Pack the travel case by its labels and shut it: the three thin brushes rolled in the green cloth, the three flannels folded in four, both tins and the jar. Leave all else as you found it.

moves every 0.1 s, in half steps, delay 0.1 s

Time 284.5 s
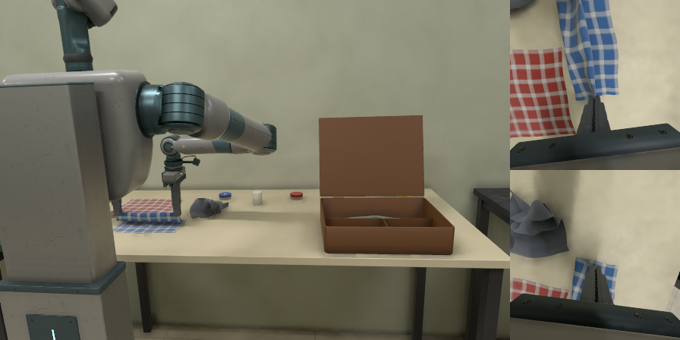C513 R421625599498600500488500401002e503550575 L362625607502600500487500401003e282529594

R497522472 L499524472
R498518478 L500518478
R500510486 L498510486
R501506492 L499504492
hold
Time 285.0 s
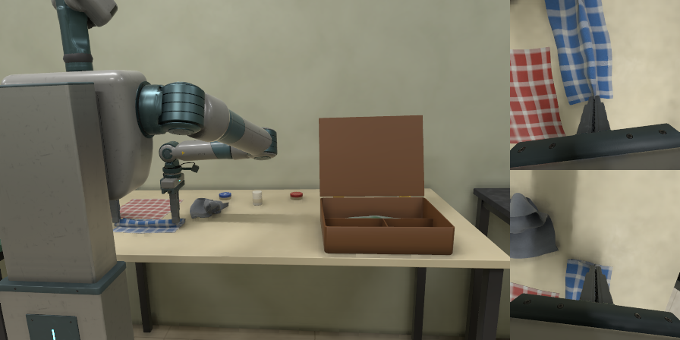C513 R420629595498600500488500401002e504554574 L362629602502600500487500401003e282532593

hold
hold
R502504496 L500506496
R499512494 L499512494e506502503
R499516494500502498500 L499516494
R499516494 L499514494
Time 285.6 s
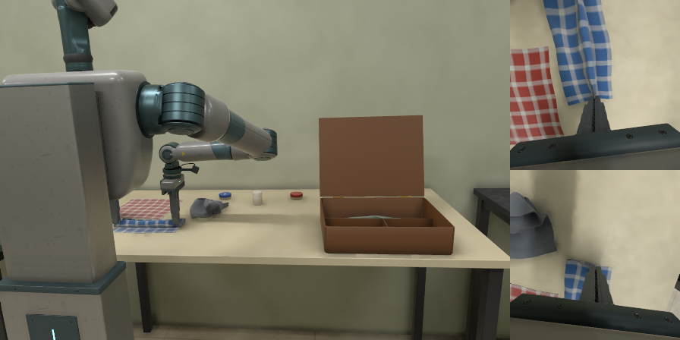C513 R420630594498600500488500401002e504555574 L362631601502600499487500401003e282533593

R499514494 L499512494
R499510494 L499512494
hold
R502504496
hold
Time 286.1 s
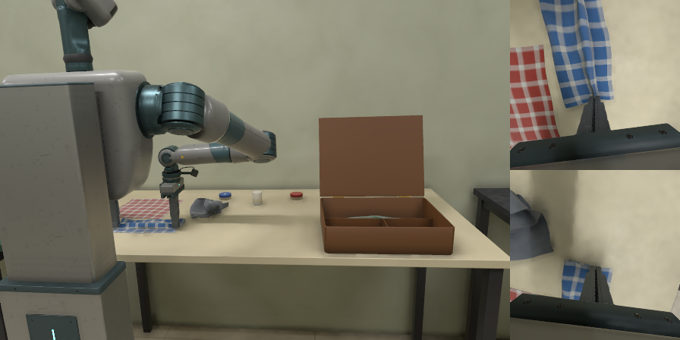C513 R420633594499600500487500401002e503557573 L361634601502600500487500401003e282534593

hold
hold
R502500498500500500514 L502498498500498502515
R502500496500500500507 L502498496500498502506
R499500494 L501498494500500500495
